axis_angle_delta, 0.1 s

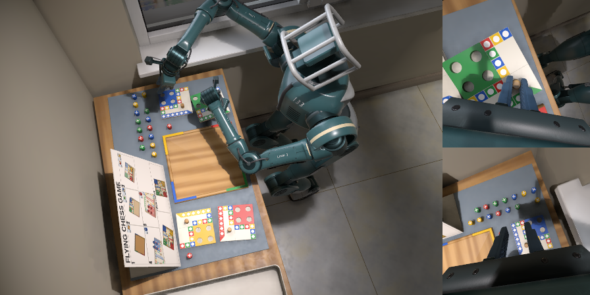R 583 -232 212, 44 -10 -89, -21 -98 1, 32. L 363 -163 48, -23 -27 -94, -77 64 0, 15. Base. Camera 592 671 1576, -11 -38 -92, -95 31 -2

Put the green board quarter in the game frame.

right position: 0.0 0.0 0.0
left position: 0.7 1.7 2.9; rotation: -0.02 0.00 1.00 15.6; gripper: 0.0
base: 0.0 0.0 0.0
